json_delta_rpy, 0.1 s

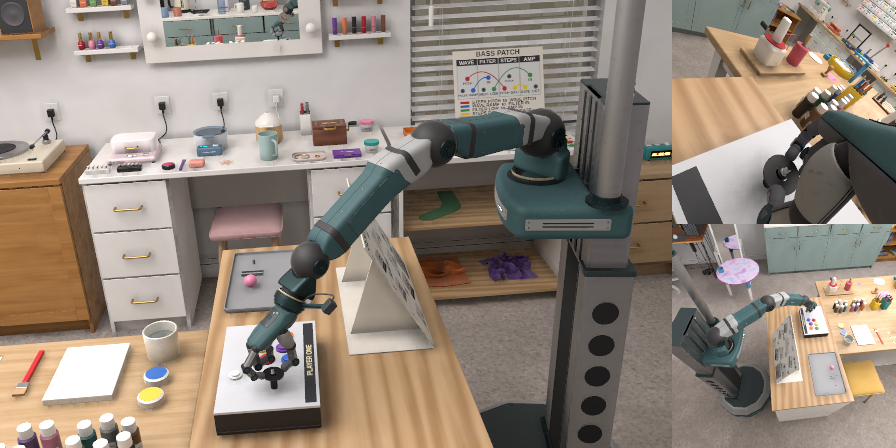R 629 517 83, -7 7 -99, 84 55 -2, 20, tips 17 23 106, 17 71 107, 7 44 64. Base. Camera 365 1611 899, 11 -91 -41, -99 -9 -5

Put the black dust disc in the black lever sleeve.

{"arm": {"position": {"x": -0.2, "y": 0.6, "z": -3.4}, "rotation": {"roll": 1.6, "pitch": 1.0, "yaw": -1.9}, "grip": 0.06}}
